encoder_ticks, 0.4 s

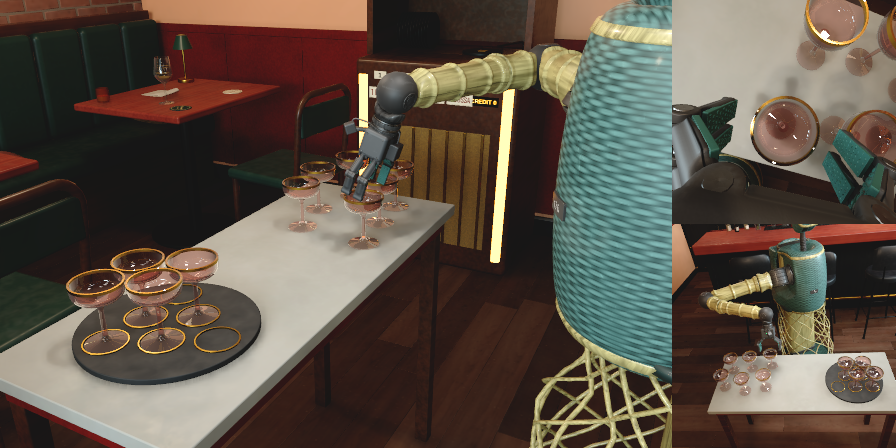R joints 119 96 58 139 68 83 69, 498 -468 139, 30 -13 -94, -41 -91 -1, 112. Torso joints 603. Base. Camera 465 915 621, 6 -92 -38, -100 -6 -2
3400,3144,2705,3629,2818,2987,2831,112,603,0,0,2048

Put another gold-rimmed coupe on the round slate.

3395,3151,2700,3630,2807,2987,2828,112,603,0,0,2048
